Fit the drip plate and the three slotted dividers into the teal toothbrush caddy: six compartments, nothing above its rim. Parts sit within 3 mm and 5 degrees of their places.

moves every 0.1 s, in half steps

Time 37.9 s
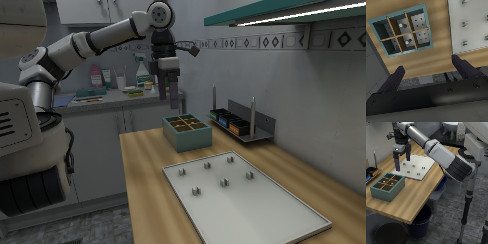C519 R487540408500600500534500406109e401511411

hold
hold
hold
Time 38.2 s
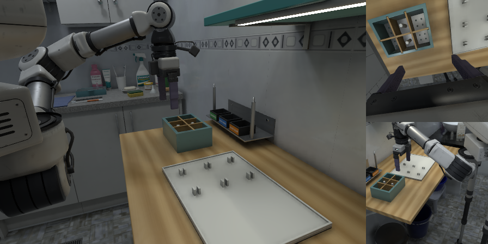C519 R487540408500600500534500406109e401511411

done
